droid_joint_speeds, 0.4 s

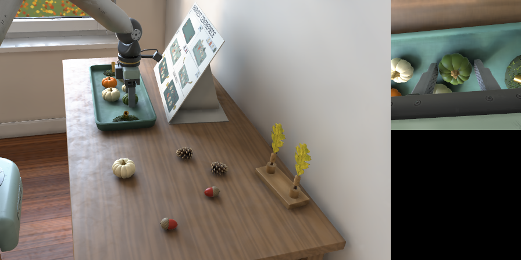R joints 33 42 -24 94 21 49 26, 401 -425 28, 0 0 -100, -100 3 0, 59. Torso joints 390. Camera -767 -252 635, 81 -28 -52, -29 -96 6

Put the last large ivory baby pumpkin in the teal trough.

[-0.03, -0.16, -0.06, 0.01, -0.07, 0.15, 0.03, 0.46, 0.000]
